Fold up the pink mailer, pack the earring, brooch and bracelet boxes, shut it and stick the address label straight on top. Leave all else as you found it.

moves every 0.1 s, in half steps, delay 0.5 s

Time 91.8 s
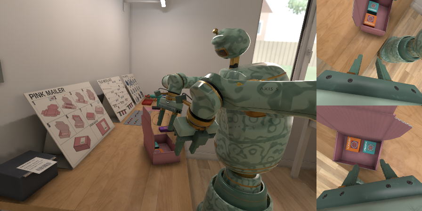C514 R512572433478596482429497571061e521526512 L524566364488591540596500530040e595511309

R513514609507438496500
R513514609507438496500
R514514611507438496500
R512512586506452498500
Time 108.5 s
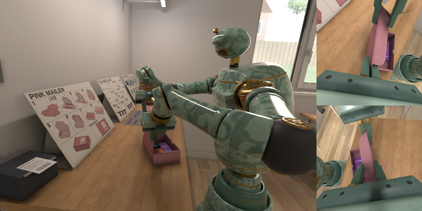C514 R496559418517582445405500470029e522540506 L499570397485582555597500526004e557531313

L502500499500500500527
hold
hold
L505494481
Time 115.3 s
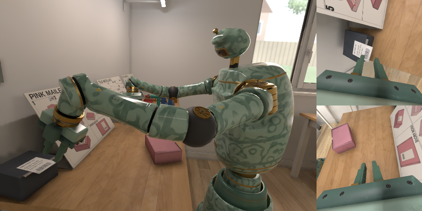C514 R468569470509571430401500488018e529547533 L429567355455589512586546478028e524534339

L481522505
L482520507
L488506505
L494492502
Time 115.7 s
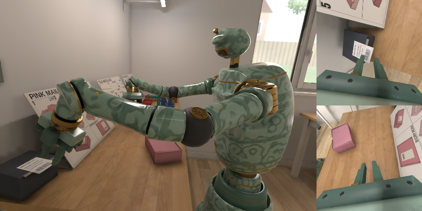C514 R468569470509571430401500488018e529547533 L426571355455589512586546477028e522535342

L496482501
L498484501
L500488500
hold
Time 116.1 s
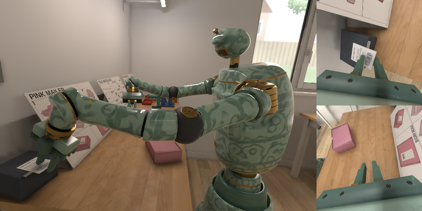C514 R468569470509571430401500488018e529547533 L422577357455589513585546477028e519536347

hold
hold
L500498500500500500472
hold
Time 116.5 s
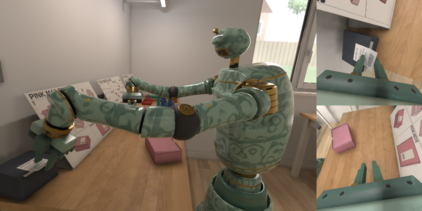C514 R468569470509571430401500488018e529547533 L421575357455589512585547477028e518535349

hold
hold
L503500500
hold
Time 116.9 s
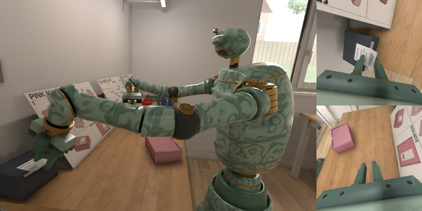C514 R468569470509571430401500488018e529547533 L421575357455588512585547477028e518535349

hold
L500486500
L498472501
L496460501
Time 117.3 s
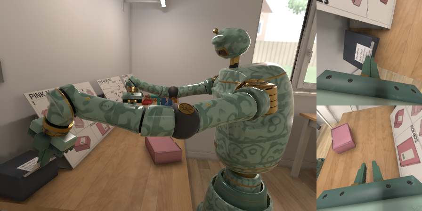C514 R468569470509571430401500488018e529547533 L420574357455588512585547477000e517534349

L494460502
L493450504
L488438505
L487430506
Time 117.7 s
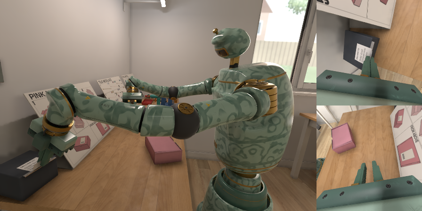C514 R468570470509571430401500488018e529547533 L420573357455589512585546477000e517534349

L487434506
L493458504
hold
L500498497
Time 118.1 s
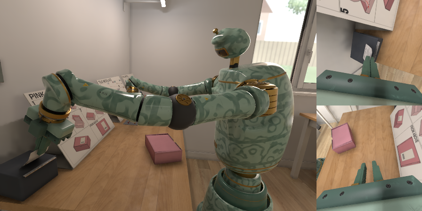C514 R468570470509571430401500488018e529547533 L419566357455589512585547477000e515529352

hold
hold
hold
hold
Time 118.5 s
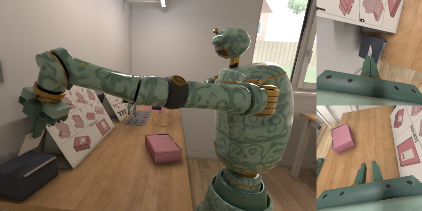C514 R468569470509571430401500488018e529547533 L417553358455588512585547477000e512518361

L520496496
L543494493e540546404
R502498499 L557494487
L559496490
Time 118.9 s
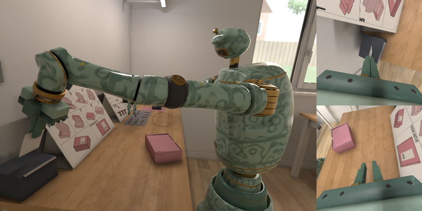C514 R468569470509571430401500488018e529547533 L416553358455588512585547477000e512518362

L573494497
L597494500
L603496521501498504500
L599498550502494509500
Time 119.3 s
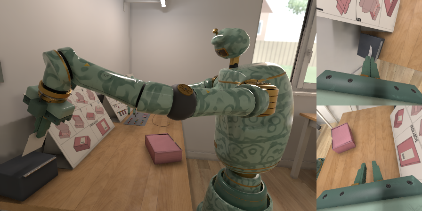C514 R468570470509571430401500488018e529547533 L421553357455588511585547477000e515523352

L582504580502492512500
L564506595503492513500
L554506603504490515500
L551506606503490516500
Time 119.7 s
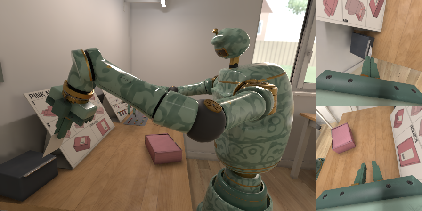C514 R467570470509571430401500488018e529547533 L435552356454588511585547477000e527529335

L550506604502490514500
L548506605502492514500
L548506605502490514500
L548506605502490514500
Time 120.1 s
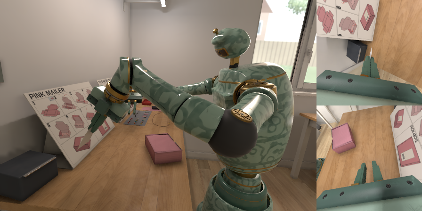C514 R468569470509571430401500488018e529547533 L453553373444583509581556483000e537531325

L548506605503490516500
L547506604503490516500
L547508604503490516500
L544510604503488516500
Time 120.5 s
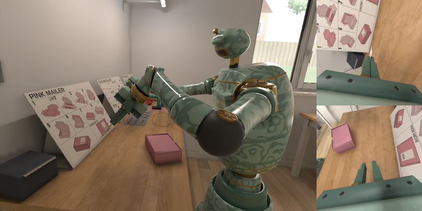C514 R468569470509571430401500488018e529547533 L464554394435576505575565489000e534533328

L538516606502488514500
L530524608502490514500
L513536603502490514500
L498548598502490514500
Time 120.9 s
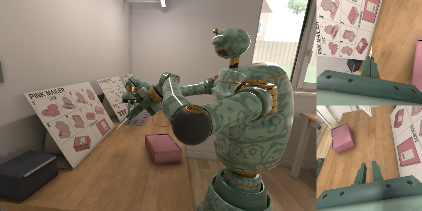C514 R468569470509571430401500488018e529547533 L474556415426567501567574495000e522534341

L494538568502492512500
L497518531
L501502504
hold
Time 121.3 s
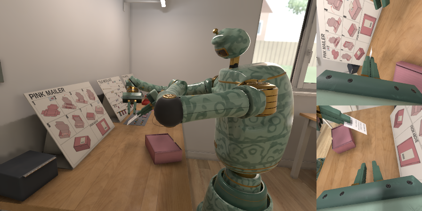C514 R468569470509571430401500488018e529547533 L481560437419558496558581501000e511532365

hold
hold
B498500501
B488499511
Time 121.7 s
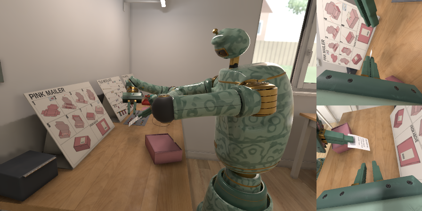C514 R468569470509571430401500488018e529547533 L480566449415553493552585504000e508536382

B473497526
B459494541
B450491551
B448489554
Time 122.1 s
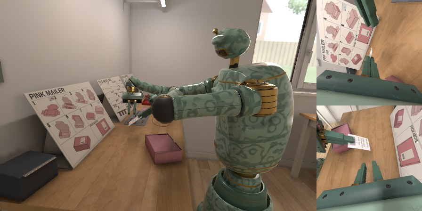C514 R468569470509571430401500488018e529547533 L480566449415553493553585504000e508536382

B454492545
B466495533
B481499517
hold
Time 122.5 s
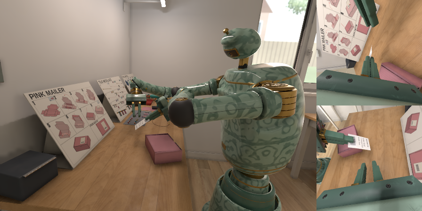C514 R476570460513571430402500482018e534547527 L489566440416553488553585507000e522536375

hold
hold
hold
hold
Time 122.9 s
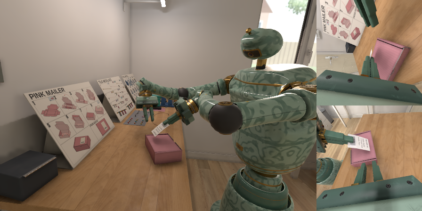C514 R494569443522571433405500469018e542547517 L510566424418553477551585514000e551536365

hold
L499514498500502500500
L497530497
L496538495500504500500
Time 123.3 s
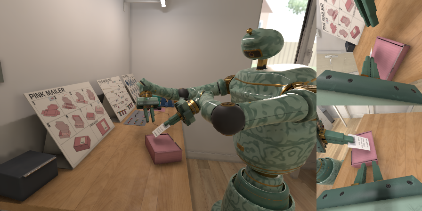C514 R496569442523571433405500468018e543547516 L512566423419553476551585515000e553536364

R503500495 L497538497
R516510463 L504536499499502506500
R531522428500502500500 L511534501499502508500
R537530407 L514532501498502510500
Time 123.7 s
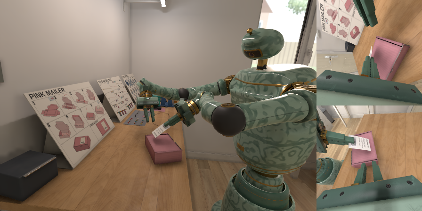C514 R496569442523571433405500468018e543547516 L511568423418553477551585514000e553537363

R538530408500504500500 L511528501496500508500
R531530430 L507516502
R521534457 L503504503500500503500
R512534480 L501500502
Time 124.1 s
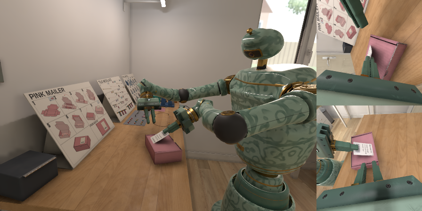C514 R497571437523571433405500468018e543548515 L511576423417551478549586513000e555542362

R506532495
R503518500
R501514502
hold
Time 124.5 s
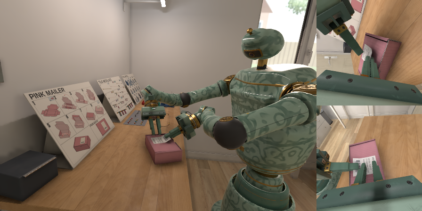C514 R504578420521571433405500470018e544553506 L513581423415547478545588512000e556547363

hold
L500496500500500500510
L500496500500500500509
L506504501
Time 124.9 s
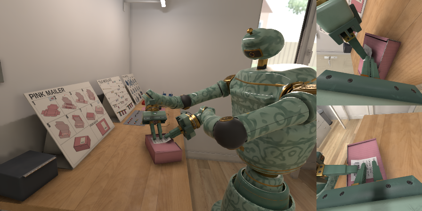C514 R505581418521570432405500470018e545556505 L513581423414547478545588512000e556547363

L507500502
L511498504
L524496506
L535494510
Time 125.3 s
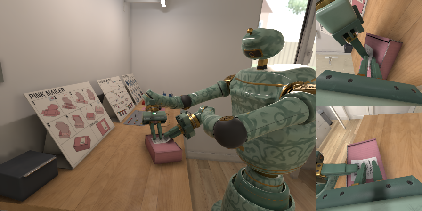C514 R505581418521570431405500470018e545556505 L512580423414547478545588512009e556546363

L540494511e504524515
R500510503 L542492507502500499500e500508510
R503498503 L539472475508502494500e494456474
R508486504 L535452442514504486500e497408427
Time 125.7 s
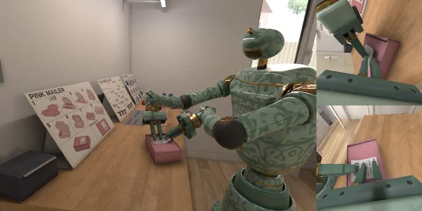C514 R505581418521570431405499470018e545556505 L514580424414547478545588512008e556547363

R529484507 L532444419517506480500e518406394
R547490516 L524444413518506478500
R538506515 L505450412519506476500
R515514506 L486456411519506476500e588496378
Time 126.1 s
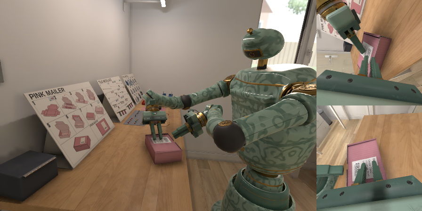C514 R505581419521570432405499470018e545556505 L523578425415548479546588512008e556551365

R503518500 L485458403519506479500e603496383
R500516500 L500458396517506480500e614486393
L517458398517508480500
R501512502 L523464406517508480500
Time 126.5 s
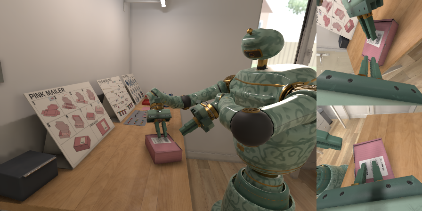C514 R511580421521571432404500471018e546558510 L528568409422562489559578520008e560535346

L514476442512504490500
hold
L499500498
L498502501499500498500
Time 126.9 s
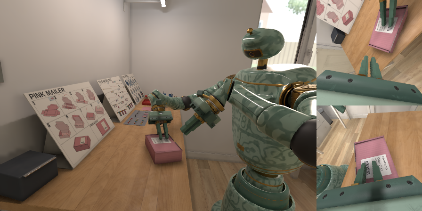C514 R512582421521570432405500470018e547559511 L527559389433574501572564527008e580533322

hold
hold
R499482506
R498458510
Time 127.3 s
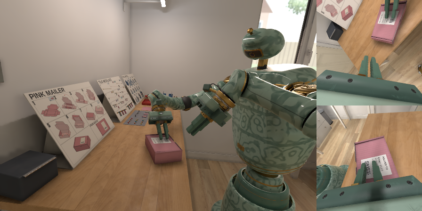C514 R512582421521570431405499470018e547560511 L529555379438578509577557530008e596530312

R498456507
hold
hold
hold
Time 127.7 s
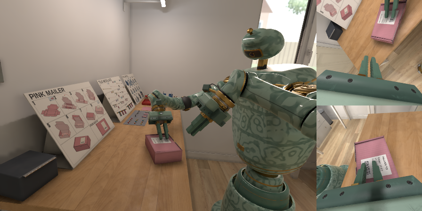C514 R512582421521570432405500470018e547560511 L529555379439579508577557529008e596530312

hold
hold
R502498499
hold
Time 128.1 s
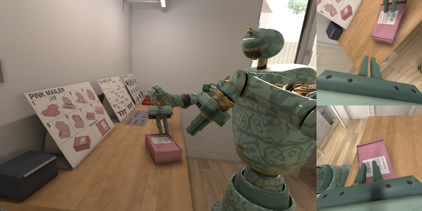C514 R512576422521571432405500470018e545556512 L529555379439579508577557529008e596530312

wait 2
R492480535510500502540 L502498499500500500540
R483460571518500506540 L502498499500500500540
R478448589522500508540 L501498502500500500537
R478448589524500506512 L501500502
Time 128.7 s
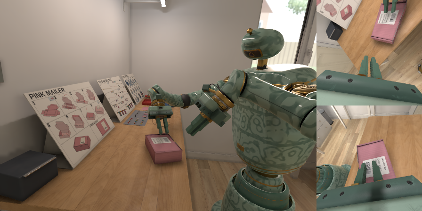C514 R512576422521571432405500470018e545556512 L529555379439579508577557529008e596530312

R478448589525500508500
R476448590525500508500
R478450589524500506500
R481454583522500505500
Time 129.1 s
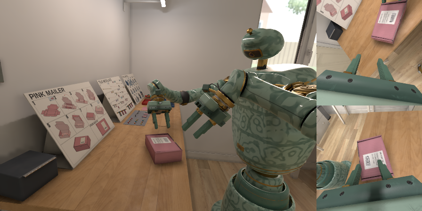C514 R510571431519576438404500470058e544552516 L529555378439579508577557529048e596530312

R488468554514500504500
R495486522507498502500
hold
hold
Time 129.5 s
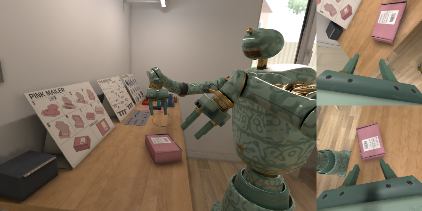C514 R505562447515585450404500471060e543539525 L529555378439579508577557529060e596530312

hold
R501498502
L503498500
hold
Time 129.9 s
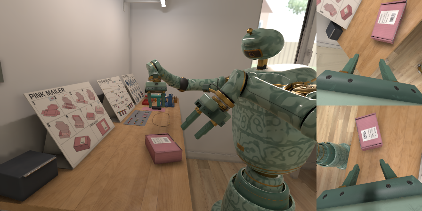C514 R502556458513590459405500470060e543531529 L529555378439579508577557529060e596530312

hold
hold
hold
hold
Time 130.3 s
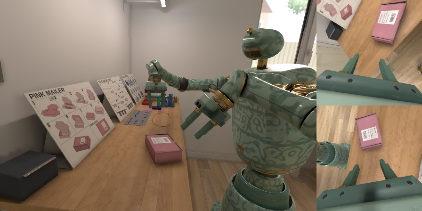C514 R502555458513591460405500470060e543531529 L529555378439579508577557529060e596530312

hold
hold
hold
